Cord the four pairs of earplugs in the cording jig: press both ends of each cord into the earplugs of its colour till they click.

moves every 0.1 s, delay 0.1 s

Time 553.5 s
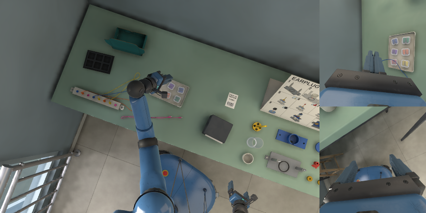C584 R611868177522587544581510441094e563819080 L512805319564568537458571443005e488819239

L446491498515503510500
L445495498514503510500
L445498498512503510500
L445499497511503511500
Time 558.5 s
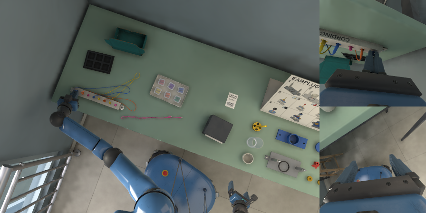C584 R611868177522587544580510441094e563819080 L388849308511574566401500517005e447812223

hold
hold
hold
hold
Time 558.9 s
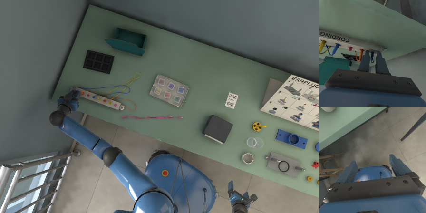C584 R611868177522587544581510442094e563819080 L388849307511576565401500517020e447812223

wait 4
L500498498
L500494497500500500503
L500488495500499499500
L502482494500499498505
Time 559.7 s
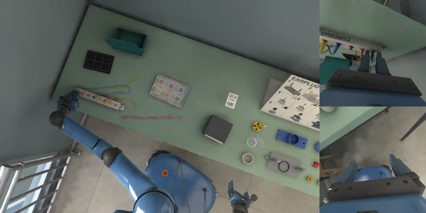C584 R611868177522587544581510441094e563819080 L388848307511576565401500517020e447812223

L510475494499497496500
L519472493498494492508
L531474491496490487500
L541478491494487483504
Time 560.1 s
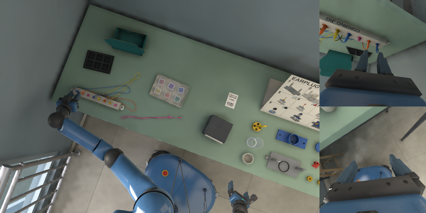C584 R611868177522587544580510441094e563819080 L393838304512576564401507511028e449814222

L549485492493486480500
L553491494492485480504
L554496496491485480500
L555499498491486480503
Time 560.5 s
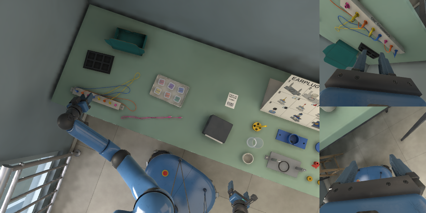C584 R611868177522587544580510441094e563819080 L413831300520578560406533488036e457820220

L556502499491487480500
L556503499491487481504
L555504497491486482500
L555505496490487482503
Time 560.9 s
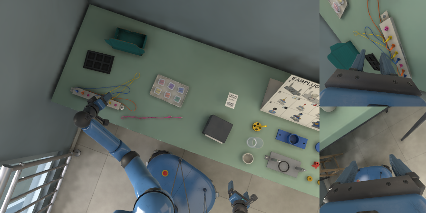C584 R611868177522587544580510441094e563819080 L437831299530578554424554464043e467825218

L555506495489487482500
L554506494488487482503
L554506492487487483500
L553506491487488483500
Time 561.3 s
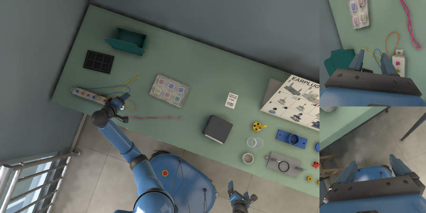C584 R611868177522587544580510441094e563819080 L458833297539578549447563443049e478830214

L553506490486488483500
L553506488486489484500
L553506486485490484500
L552505484483491484500
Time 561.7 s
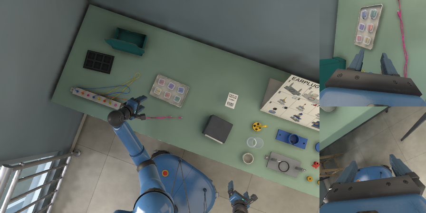C584 R611868177522587544580510441094e563819080 L485836292551576541478557421049e487833208

L551505482482491485500
L551506481482492485500
L551508480481492486500
L548510480481492487500
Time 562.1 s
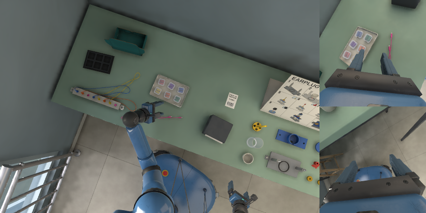C584 R611868177522587544580510441094e563819080 L508839284563572528501536407049e493835201

L543511481482493489500
L536510483484495491500
L525508488488496494500
L514505492492498496500
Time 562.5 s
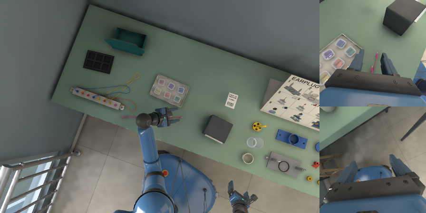C584 R611868177522587544580510441094e563819080 L525843277571568518514511402049e496835194

L506502496496499498500
hold
hold
L500502501501500500495
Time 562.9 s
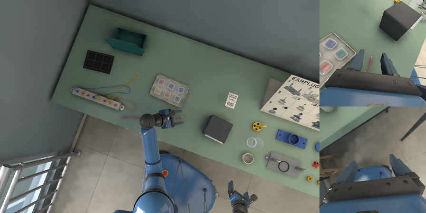C584 R611868177522587544581510441094e563819080 L531845274574566513517500402049e497835192

L501506501501500500482
L501511500500499500500
L501514500500499500478
L501515500
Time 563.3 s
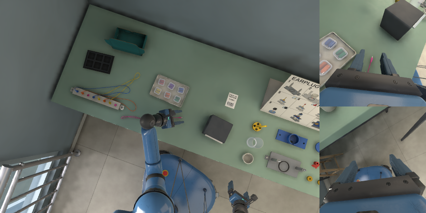C584 R611868177522587544580510441094e563819080 L531848274574566514518500402039e497836191

L501514500
L501511501
L500508500
L500506500
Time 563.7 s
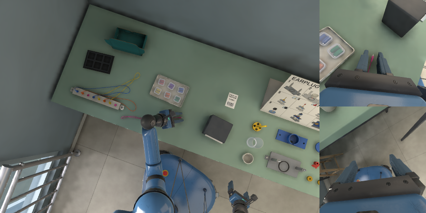C584 R611868177522587544580510441094e563819080 L532854274574566514518500402027e497836189

L500503500
hold
hold
L500503500499500500473
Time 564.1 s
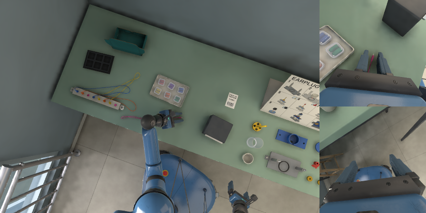C584 R611868177522587544581510441094e563819080 L532855274574566514518501402027e497836189

hold
hold
hold
hold
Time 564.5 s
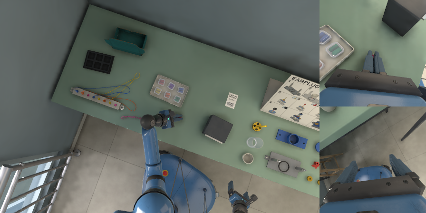C584 R611868177522587544581510441094e563819080 L531855274574565514518500402005e497836189

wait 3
L500499501
L499494501501500501500
L495485503505502502500
L489478504509504504500
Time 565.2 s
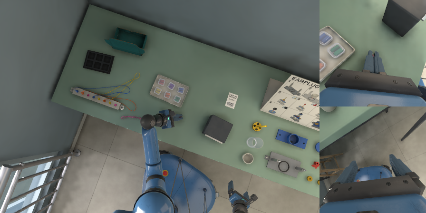C584 R611868177522587544580510441094e563819080 L531853274574566514518502402005e497836189

L479474506515508507500
L471474508520512510500
L465479509523514513500
L461484510524515516500
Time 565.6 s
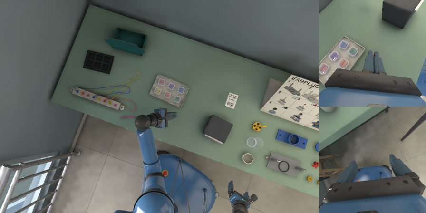C584 R611868177522587544581510441094e563819080 L521842277568570522502528404005e496835193

L458490510524515517500
L456494510524516518500
L455498509523516520500
L455500508521516521500
